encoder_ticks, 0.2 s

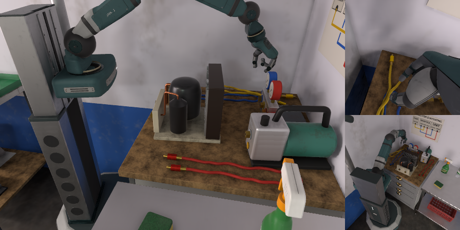R joints 1 49 65 40 38, 771 18 367, -5 38 -93, 82 -51 -25, 18, tips 15 24 124, 16 70 126, 6 43 74. Torso joints 680. Base. Camera 402 -918 735, 0 85 -53, 100 -1 -2
2061,2601,2783,2502,2486,18,15,24,124,16,70,126,6,43,74,680,0,0,2048

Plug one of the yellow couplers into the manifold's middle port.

2060,2610,2770,2475,2382,18,15,25,124,15,69,126,6,44,73,680,0,0,2048
